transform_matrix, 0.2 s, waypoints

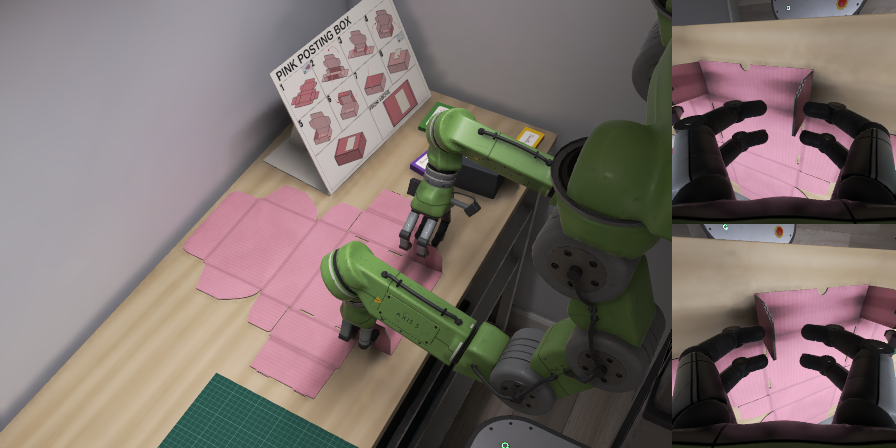R 406 -97 66, 0 37 -93, 1 93 37, 35, tips 18 -26 130, 18 25 130, -18 25 130, -18 -26 131. L 406 95 66, 0 -36 -93, 0 93 -36, 35, tips 18 26 130, 18 -25 130, -18 -25 130, -18 26 131. Base. Camera 24 890 1287, 34 -58 -74, -87 -50 0
right matrix: -1.000 0.007 0.002 0.406 0.007 0.931 0.366 -0.097 0.000 0.366 -0.931 0.066; gripper: 0.035; thumb: 0.018 -0.026 0.130; index: 0.018 0.025 0.130; middle: -0.018 0.025 0.130; ring: -0.018 -0.026 0.131
left matrix: -1.000 0.002 0.000 0.406 0.002 0.932 -0.363 0.095 -0.001 -0.363 -0.932 0.066; gripper: 0.035; thumb: 0.018 0.026 0.130; index: 0.018 -0.025 0.130; middle: -0.018 -0.025 0.130; ring: -0.018 0.026 0.131
base: 0.000 0.000 0.000

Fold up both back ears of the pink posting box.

right matrix: -1.000 -0.001 -0.001 0.490 -0.001 0.969 0.246 -0.130 0.001 0.246 -0.969 0.070; gripper: 0.040; thumb: 0.018 -0.027 0.130; index: 0.018 0.028 0.130; middle: -0.018 0.028 0.130; ring: -0.018 -0.028 0.130
left matrix: -1.000 0.002 -0.002 0.491 0.002 0.970 -0.242 0.128 0.002 -0.242 -0.970 0.069; gripper: 0.040; thumb: 0.018 0.028 0.131; index: 0.018 -0.028 0.130; middle: -0.018 -0.028 0.130; ring: -0.018 0.028 0.131
base: 0.000 0.001 0.000
